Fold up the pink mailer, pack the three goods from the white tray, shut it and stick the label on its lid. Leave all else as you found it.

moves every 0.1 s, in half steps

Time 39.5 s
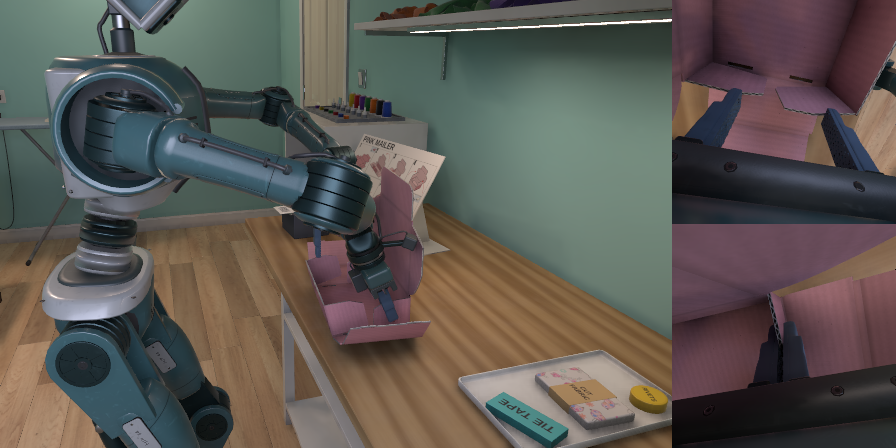C519 R528629489538592508520500402002e498549417 L501618543500600500402500480080e459541602

L538516508501500498496
L529518506
L517518504
hold
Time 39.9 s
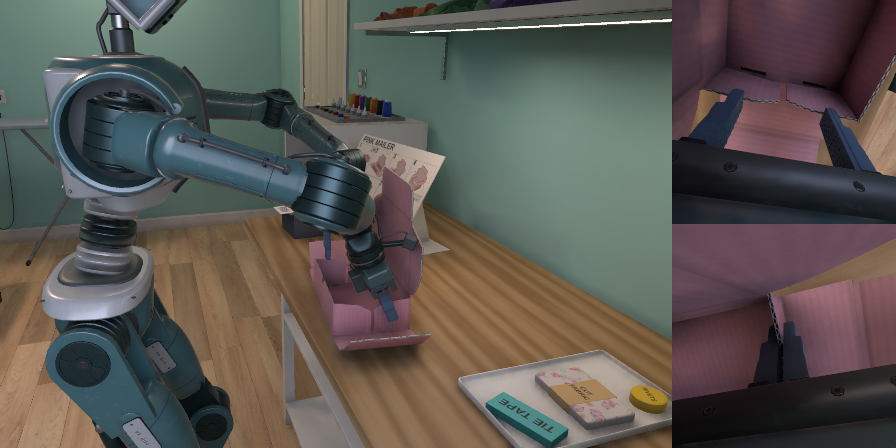C519 R528629489538592508520500402002e498549417 L506619544499600500402499480077e461542600

L505516504501498498500
hold
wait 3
R503502500500500500500
hold
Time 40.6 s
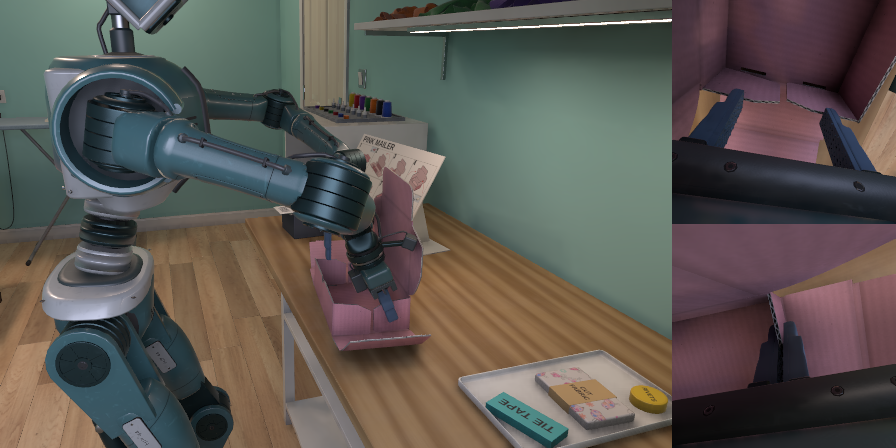C519 R528629489538592508520500402002e498549417 L506619544499600500402499480077e461542600

hold
hold
R502502501500500500522
hold
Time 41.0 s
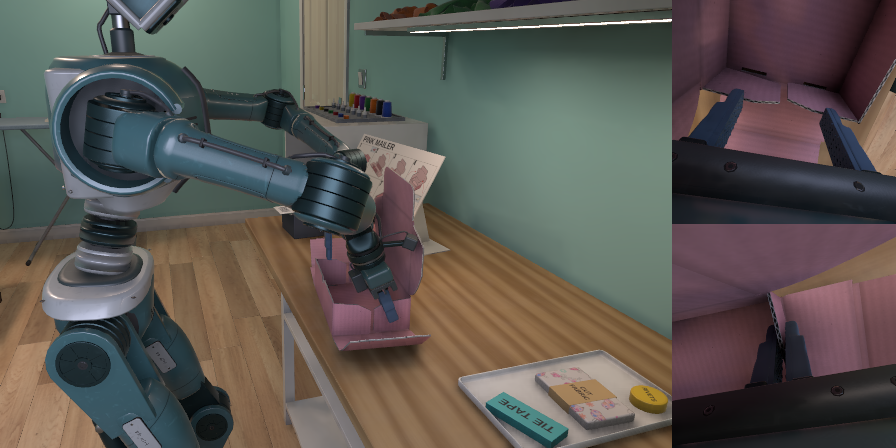C519 R528629489537592508520500402010e498549416 L506619544500600500402500480077e461542600

hold
hold
hold
R494490498498500506500
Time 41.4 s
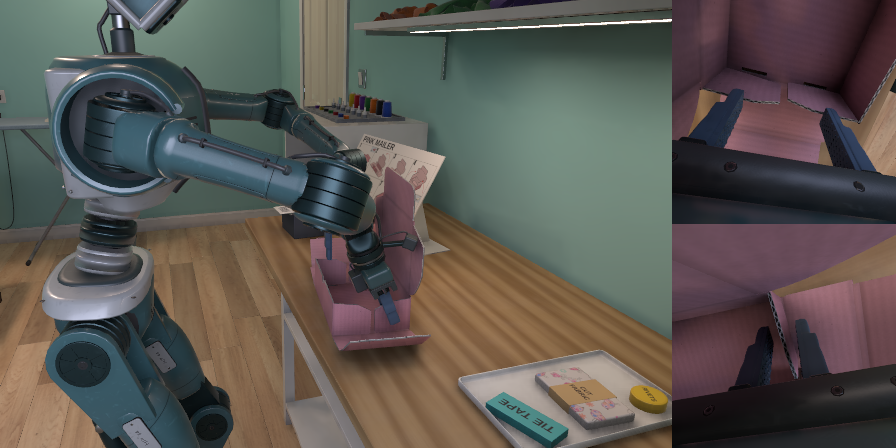C519 R528629489537593508520500402024e498549417 L506619544500600500402500480077e461542600

R484472494497500510500
R476446491496502515500
R470426489496502517497
R472424471498502522500e494452466
